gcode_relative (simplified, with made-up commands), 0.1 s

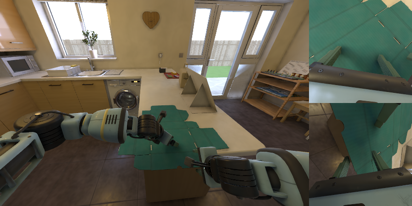R 490 -120 9, 62 15 -77, 75 18 64, 64. L 587 13 18, 51 -38 -77, -60 -80 0, 105. Base. Head 10 29. Camera 197 16 438, 86 15 -48, 17 -99 0

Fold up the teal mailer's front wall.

T1 G91 G1 X3.3 Y0.0 Z10.4 A-0.2 B1.5 C0.0 S31.7
